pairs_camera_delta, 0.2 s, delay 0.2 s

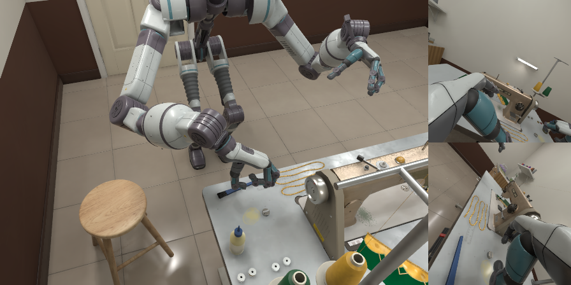R 124 141 915, 12 89 44, 99 -7 -12, 28, tips 24 25 133, 25 92 135, 9 54 92. L 468 -209 1030, -60 79 -12, -67 -42 61, 119, tips 21 13 152, 30 -130 154, 6 -130 154. Camera 847, 0 -69 -72

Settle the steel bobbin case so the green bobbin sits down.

R: position x=-23 y=-34 z=-4 rotation rx=-2.7 ry=+1.8 rz=-1.9 grip=+1 thumb thumb_x=+0 thumb_y=+0 thumb_z=+0 index index_x=+0 index_y=+0 index_z=+0 middle middle_x=+0 middle_y=+0 middle_z=+0 | L: position x=+0 y=+0 z=+0 rotation rx=+0.1 ry=+0.0 rz=+0.0
